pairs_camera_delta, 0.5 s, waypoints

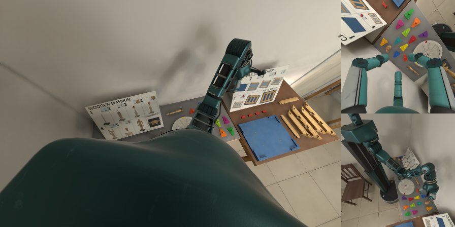R 326 -155 622, 10 46 88, -86 49 -15, 50, tips 0 -33 152, 29 17 153, -29 17 152. Base. Head 23 64. Camera 1620, 0 -45 -89

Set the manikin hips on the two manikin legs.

position x=+21 y=+25 z=+160 rotation rx=+8.2 ry=-0.3 rz=-9.5 grip=+1 thumb thumb_x=+0 thumb_y=+0 thumb_z=+0 index index_x=+0 index_y=+0 index_z=+0 middle middle_x=+0 middle_y=+0 middle_z=+0 | base forward=+0 left=+0 turn_left=+0.0
